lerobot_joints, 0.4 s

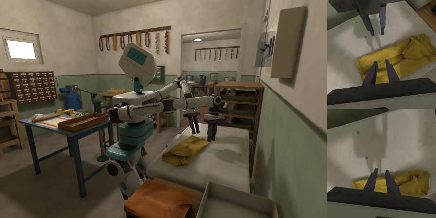R joints 100 -16 -104 21 -74 98 68, 586 -3 943, -3 -9 -100, -53 -84 9, 30. L joints 125 34 -121 114 -80 49 43, 474 70 947, 30 -28 -91, -54 -84 9, 30. Torso joints 304. Base. Camera 636 -1016 1388, -34 91 -24, 94 35 -1
{"right_j1.pos": 100.3, "right_j2.pos": -15.9, "right_j3.pos": -104.2, "right_j4.pos": 20.6, "right_j5.pos": -74.2, "right_j6.pos": 97.8, "right_j7.pos": 67.6, "right_grip.pos": 23, "left_j1.pos": 125.3, "left_j2.pos": 34.4, "left_j3.pos": -121.1, "left_j4.pos": 114.3, "left_j5.pos": -79.6, "left_j6.pos": 49.4, "left_j7.pos": 43.1, "left_grip.pos": 24, "t1.pos": 303.9, "forward.pos": 0.0, "left.pos": 0.0, "turn_left.pos": 0.0}

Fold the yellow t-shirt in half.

{"right_j1.pos": 100.2, "right_j2.pos": -16.3, "right_j3.pos": -104.2, "right_j4.pos": 19.9, "right_j5.pos": -74.2, "right_j6.pos": 97.8, "right_j7.pos": 67.3, "right_grip.pos": 23, "left_j1.pos": 125.3, "left_j2.pos": 34.6, "left_j3.pos": -121.1, "left_j4.pos": 114.3, "left_j5.pos": -79.6, "left_j6.pos": 49.4, "left_j7.pos": 42.9, "left_grip.pos": 24, "t1.pos": 303.9, "forward.pos": 0.0, "left.pos": 0.0, "turn_left.pos": 8.0}
